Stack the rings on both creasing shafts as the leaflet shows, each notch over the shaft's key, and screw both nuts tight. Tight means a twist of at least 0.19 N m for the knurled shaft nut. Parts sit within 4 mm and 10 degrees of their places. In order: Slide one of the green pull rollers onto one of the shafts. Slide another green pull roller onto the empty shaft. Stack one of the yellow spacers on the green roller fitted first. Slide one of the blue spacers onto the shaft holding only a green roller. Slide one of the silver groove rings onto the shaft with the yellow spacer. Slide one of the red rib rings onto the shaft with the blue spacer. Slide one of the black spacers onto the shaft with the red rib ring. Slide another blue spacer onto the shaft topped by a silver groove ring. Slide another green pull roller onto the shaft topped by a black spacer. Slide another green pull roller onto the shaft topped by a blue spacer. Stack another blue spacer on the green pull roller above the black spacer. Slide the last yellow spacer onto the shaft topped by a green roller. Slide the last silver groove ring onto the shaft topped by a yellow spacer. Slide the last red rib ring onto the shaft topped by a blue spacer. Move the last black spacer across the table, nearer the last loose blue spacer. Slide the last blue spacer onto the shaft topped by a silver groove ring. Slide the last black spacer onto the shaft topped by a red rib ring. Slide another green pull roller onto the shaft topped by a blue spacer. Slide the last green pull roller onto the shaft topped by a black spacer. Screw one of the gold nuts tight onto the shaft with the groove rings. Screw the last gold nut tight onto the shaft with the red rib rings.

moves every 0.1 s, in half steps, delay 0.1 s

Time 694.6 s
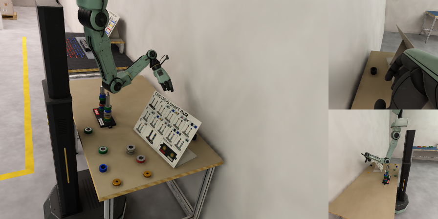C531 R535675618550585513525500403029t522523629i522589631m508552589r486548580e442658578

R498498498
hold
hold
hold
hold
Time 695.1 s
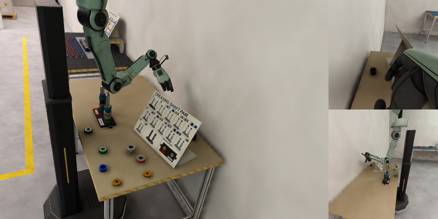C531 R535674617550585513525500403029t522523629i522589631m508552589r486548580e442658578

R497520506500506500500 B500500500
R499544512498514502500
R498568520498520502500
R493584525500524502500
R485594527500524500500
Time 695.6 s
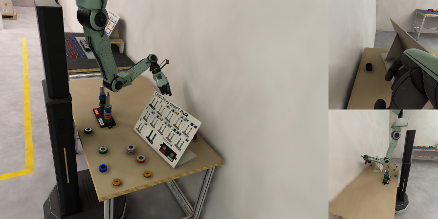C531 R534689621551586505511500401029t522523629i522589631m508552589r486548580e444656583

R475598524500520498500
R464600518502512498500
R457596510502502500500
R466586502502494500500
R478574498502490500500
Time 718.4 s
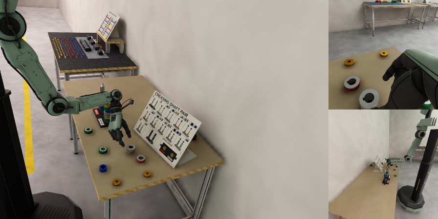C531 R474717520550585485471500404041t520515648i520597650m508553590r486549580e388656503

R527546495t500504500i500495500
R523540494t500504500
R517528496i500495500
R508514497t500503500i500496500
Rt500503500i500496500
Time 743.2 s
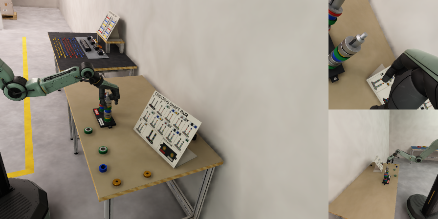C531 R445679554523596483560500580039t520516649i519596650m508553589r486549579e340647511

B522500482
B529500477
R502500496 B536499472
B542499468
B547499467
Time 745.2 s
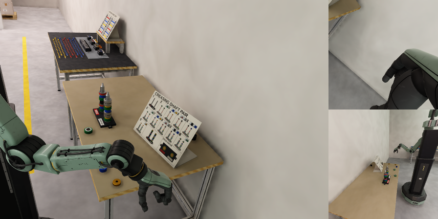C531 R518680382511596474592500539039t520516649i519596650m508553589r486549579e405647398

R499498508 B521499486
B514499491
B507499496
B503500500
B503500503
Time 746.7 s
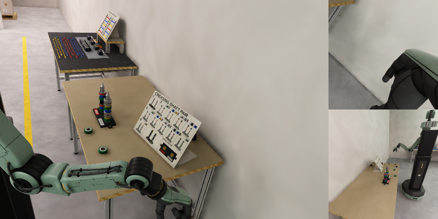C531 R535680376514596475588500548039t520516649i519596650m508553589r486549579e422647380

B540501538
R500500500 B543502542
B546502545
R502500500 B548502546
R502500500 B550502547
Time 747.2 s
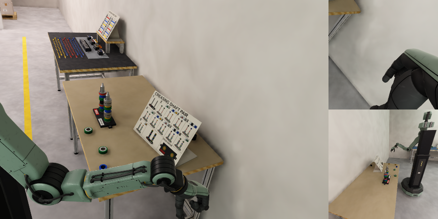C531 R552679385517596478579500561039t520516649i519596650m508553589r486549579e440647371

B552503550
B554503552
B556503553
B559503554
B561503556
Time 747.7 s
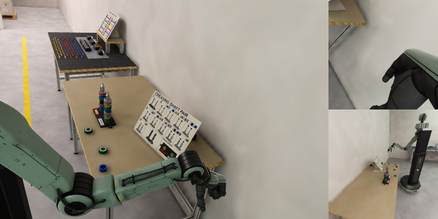C531 R570679401522596482566500576039t520516649i519596650m508553589r486549579e464647365

B562504558
B562504559
B564504558
B565504559
B566504561
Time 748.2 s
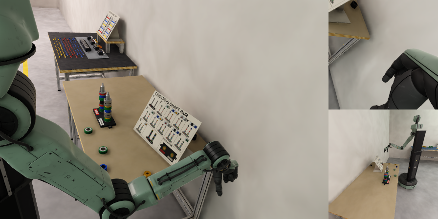C531 R587679423525596487547500589039t520516649i519596650m508553589r486549579e493647364

B566504561
R500502502 B566504562
B567505563
B567505562
B567504560
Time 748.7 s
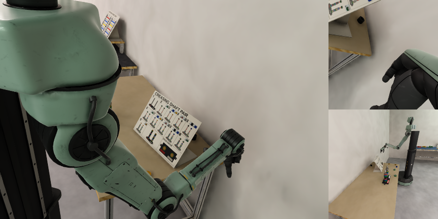C531 R599679451528596494523500597039t520516649i519596650m508553589r486549579e522647371

B567504560
B566504562
B565504561
B564504559
B563504559
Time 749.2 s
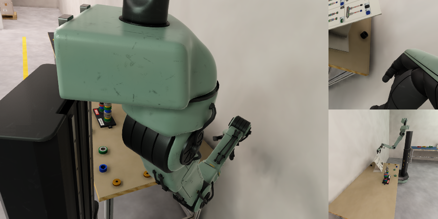C531 R605680480528596500500500600039t520516649i519596650m508553589r486549579e549647383

B562504558
B561504556
B560504554
B557504552
B555503550
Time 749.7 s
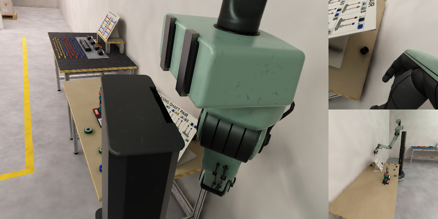C531 R604680508527596507477500597039t520516649i519596650m508553589r486549579e570647401

B553503547
B552503547
B549503544
R502500500 B546502540
B544502537
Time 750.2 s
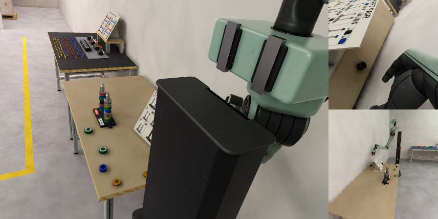C531 R597680530526596512459500591039t520516649i519596650m508553589r486549579e585647418

B541502536
B539502533
B536501529
B532501526
B529501525
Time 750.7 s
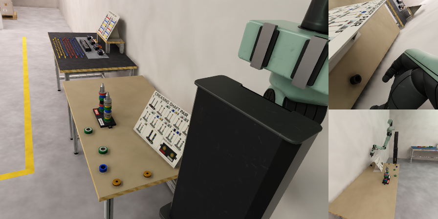C531 R590680547524596515446500584039t520516649i519596650m508553589r486549579e593647433

B526501521
B523501517
R502500498 B520500515
B517500513
B513500511
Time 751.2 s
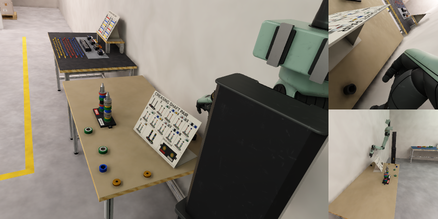C531 R585680556522596517440500580039t520516649i519596650m508553589r486549579e598647442

R500498500 B509500509
B506500506
hold
hold
hold
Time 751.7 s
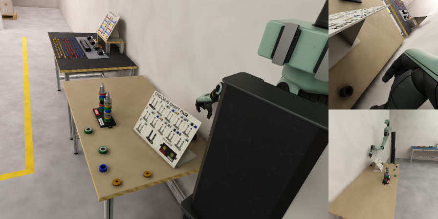C531 R585680558522596518438500578039t520516649i519596650m508553589r486549579e599647445

R496512498502494498500 B500500500
R494528497502486496500
R492544495505478494500
R490552495507472493500
R487562491509468493500
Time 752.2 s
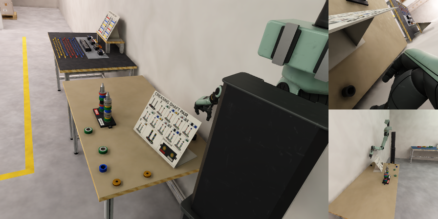C531 R584687558523595523429500570039t520516649i519596650m508553589r486549579e599649442

R483568490511468493500
R477574490513468491500
R473576491517470492500
R478576498515476493500
R485572507513482495500
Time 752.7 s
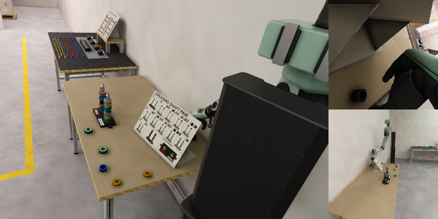C531 R578706556521589540411500546039t520516649i519596650m508553589r486549579e599651437

R495554512508490497500
R501534510504496498500
R501514506
hold
R500500500
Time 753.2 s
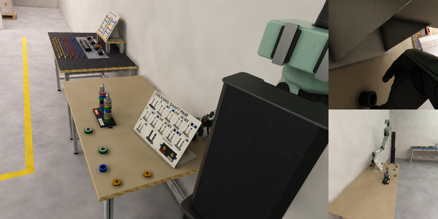C531 R577717559520586546408500540039t520516649i519596650m508553589r486549579e599650440

R500500500
R502502502t500502500i500498500
R505518509t500505500i500495500
R508534517i500495500
R510542523t500504500i500494500
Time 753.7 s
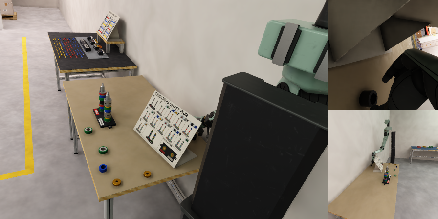C531 R577720560520586546408500540034t520519649i519593650m508553589r486549579e599648443

R509544525t500504500i500494500
R508536521i500494500
R507524515t500504500i500494500
R503512506t500504500i501494500
Rt500504500i501494500
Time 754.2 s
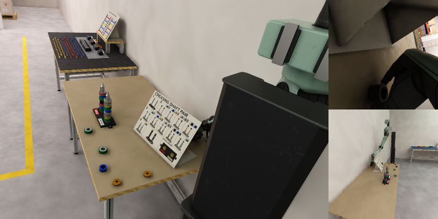C531 R580729566520586546408500540025t520525649i520584650m508553589r486549579e600641453

Rt500504500i501493500
Rt500503499i500496499
Rt500510498i501490497m500500498r500500498
Rt501517496i502483495m500500496r500500496
Rt502520496i503481495
Rt502520496i503481495m500500496r500500497
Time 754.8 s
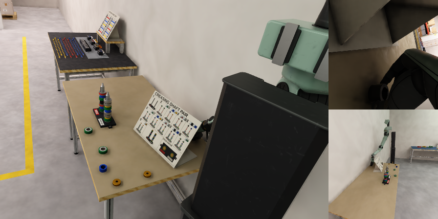C531 R579730566520586546408500540020t520527648i520580650m508553587r487549576e600641453

R500496498m500500496r500500497
R500480498m500500496r500500497
R502460498502500500500m500500496r500501497
R507448493504500498500i503481494m500500496r500501497
R510446483506502497500
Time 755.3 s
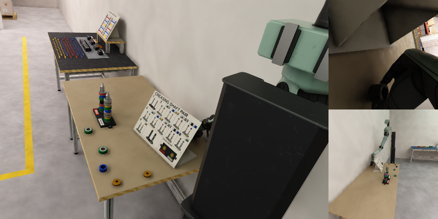C531 R580724565520586547408500540019t520528649i521580650m508553580r486549572e600646447

R512442481509502495500m500500497r500501497
R514438477511502495500
R519436472513502493500m500501498r500501498
R521436470515504493500
R524428466517504492500
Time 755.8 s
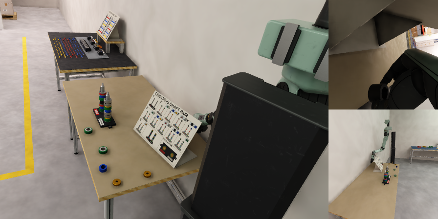C531 R584706559525580555409500542020t520528649i521579650m508554576r486551568e601654431

R526420461519504490500
R529414457521504490500
R531408453523504488500
R531402449524504486500
R528398447526504485500
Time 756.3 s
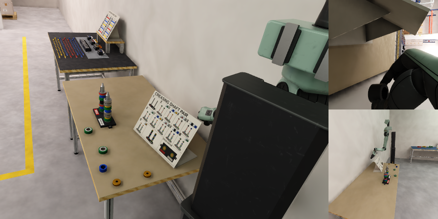C531 R592682548534565568411500545020t520528649i521579650m508554576r486551568e601660412

R522396444526504485500
R508396441526502487500
R488406442523500488500
R446436454515494492500
R406470472504488496500
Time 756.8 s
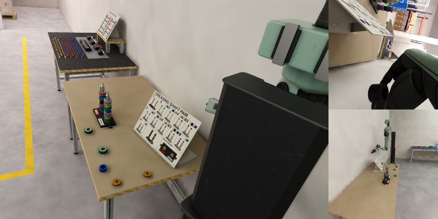C531 R593654532541543580411500545020t520528649i521579650m508554576r486551568e601663397

R384498494496484502500
R380508510489482505500
R382494516485478507500
R384482512483476506500
R389508502481482506500
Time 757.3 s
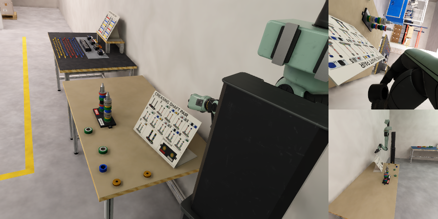C531 R561652532526550582405500530020t520528649i521579650m508554576r486551568e596661408

R392542495479490506500
R396566491479494506500
R403578490479496506500
R408582490481498506500
R411586489481500506500
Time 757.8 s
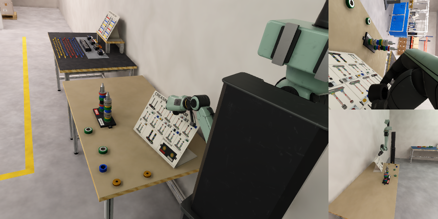C531 R533667530519566573403501524020t520528649i521579650m508554576r486551568e588659414

R413586489481500506500
R413588489481498506500
R415590489483498506500
R419594489483500506500
R423592490483500506500
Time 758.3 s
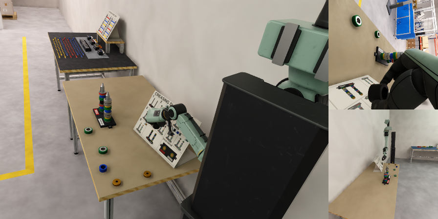C531 R509692526516578560403501525020t520528649i521579650m508554576r486551568e579656420

R427590490483500506500
R437586491487500507500
R450576493489500505500
R468558495
R484538498496500504500
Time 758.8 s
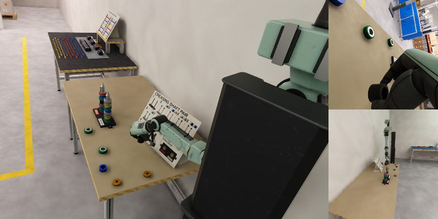C531 R491716524514586550403501526020t520528649i521579650m508554576r486551568e569650428

R494520497
hold
hold
hold
R500518504
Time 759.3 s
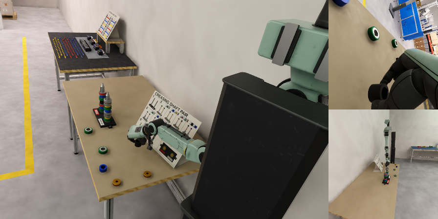C531 R490719523513586549403500526020t520528649i521579650m508554576r486551568e568650428

R499536506500498500500
R500540504
R498536502
R498524500502500500500
R500512500
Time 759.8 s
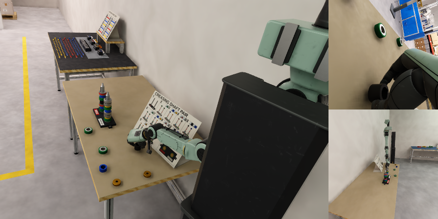C531 R490728524513586549403500525020t520528649i521579650m508554576r486551568e566647432

R502506498
hold
hold
Rt501515497i502486497r500501499
Rt500505499i500495499r500501500
Rt500499500i500501500r500499500
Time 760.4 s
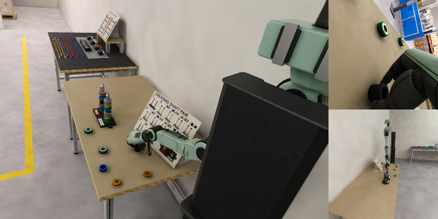C531 R490729524513586549403500525020t520528649i521580650m508554576r486551567e566647432

Rr500499501
Rt500499500
Ri500500499
Rt500497500i500502500
R499488492t500494500i499509500m500499504r500499503
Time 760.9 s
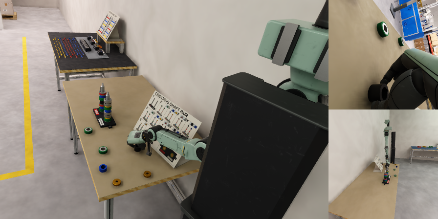C531 R490729524513586549403500525024t520525649i521582650m508554576r486551568e566647432

R496470481t500491500i499512500m500500507r500499506
R507458473498502500500t500492500i499511500m500500507r500498507
R528454467496506502500t500496500m500500507r500499507
R542458464494508501500t500499500m500499506r500499505
R564466462490512501500t500501500m500499505
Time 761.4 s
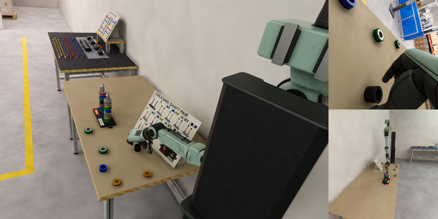C531 R493720517513587547404499527039t520516649i519595650m508553586r487548577e574654422

R589472461488516503500r500500502
R605478459485520505500
R613480458483520506500
R615480458483520506500
R615478456483520504500
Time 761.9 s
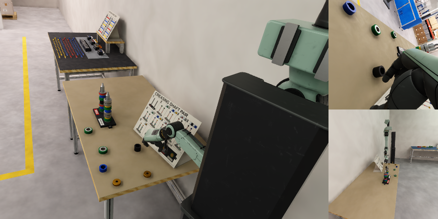C531 R519713505514593534409499542038t520517649i519596650m508552589r487548580e591661405

R613476456483520506500
R613474454483518508500
R615474456483520508500
R617474460483522506500
R618478468485524507500
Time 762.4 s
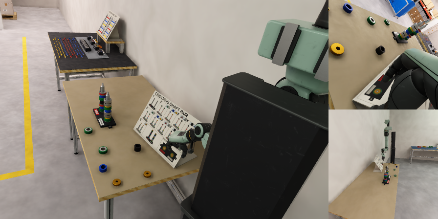C531 R550706492510598517418498558038t520517649i519596650m508552589r487548580e602663388

R617484476489526507500
R617490482489526505500
R616494486491528505500
R618496490492528503500
R617498494494528503500
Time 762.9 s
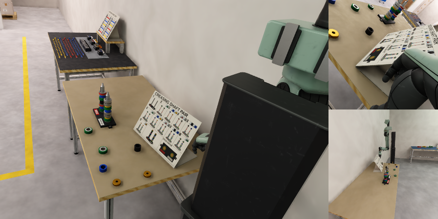C531 R582702486505600506435498576038t520517649i519596650m508552589r487548580e601662378

R615502498494528503500
R605502499496528504500
R591502499496524502500
R568502499496518500500
R546502501498512500500
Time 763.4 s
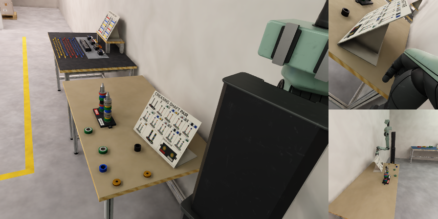C531 R610702485501600501455499589038t520517649i519596650m508552589r487548580e597662381

R524502502
hold
hold
hold
B499500499
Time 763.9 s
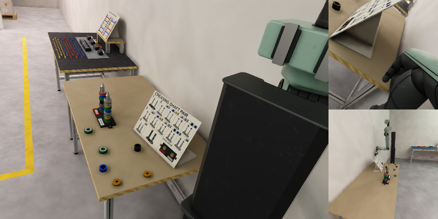C531 R614702485501600501458500591038t520517649i519596650m508552589r487548580e598662382

B496500496
B491500492
B487500487
B483500483
B478500480
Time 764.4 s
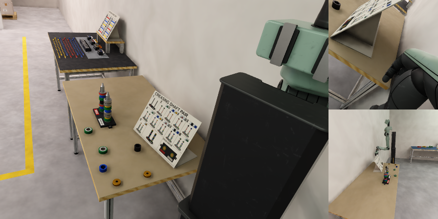C531 R614702481501600501461500592038t520517649i519596650m508552589r487548580e594662378

R500500498 B474501476
B471501472
R500500498500502500500 B467501470
B463501466
B459501462
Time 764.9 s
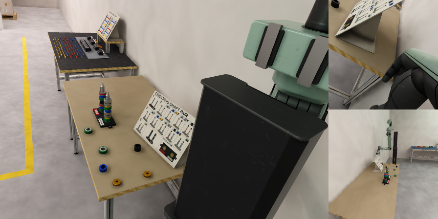C531 R613702467501600501471500596038t520517649i519596650m508552589r487548580e580662366

B456502459
B453502455
B450502454
B447502451
B445503448
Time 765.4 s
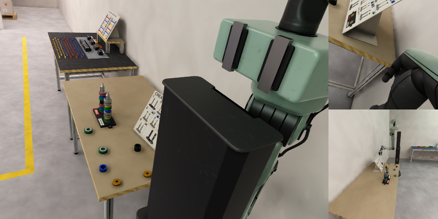C531 R607702446501600500488500599038t520517649i519596650m508552589r487548580e557662350

B443503446
B440503445
B438503443
B437504441
B436504440
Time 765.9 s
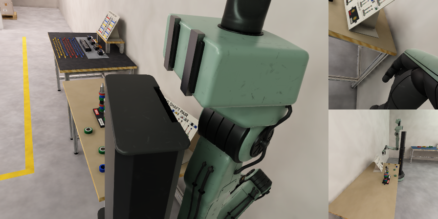C531 R595702420501600500510500600038t520517649i519596650m508552589r487548580e525662337

B435504441
B435504440
B434504439
B434504440
B434504440
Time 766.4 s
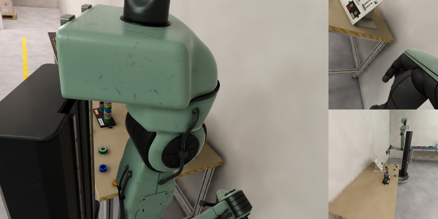C531 R576702395501600500533500594038t520517649i519596650m508552589r487548580e488662331

B435504439
B436504440
B437504442
B438504443
B439504445
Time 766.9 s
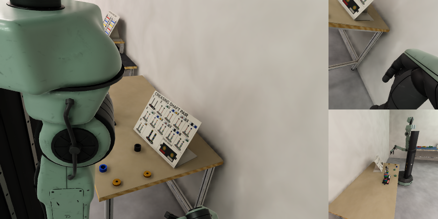C531 R551702375501600500554500584038t520517649i519596650m508552589r487548580e452662334

B441504447
B444503449
B446503451
R502500500 B448503452
B451503455
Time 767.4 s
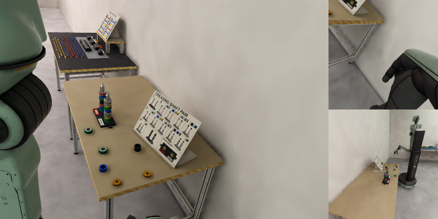C531 R526702364501600499570500571038t520517649i519596650m508552589r487548580e421662344

B454503459
B458502463
B461502468
B465502470
B468501474
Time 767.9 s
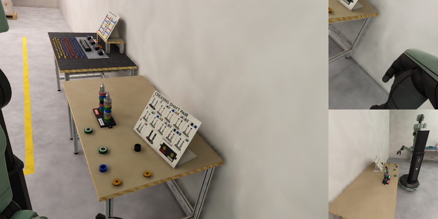C531 R506702358501600499581500559038t520517649i519596650m508552589r487548580e400662355

B472501479
B476501481
R502500500 B480501485
B485501489
R502502500 B489500492
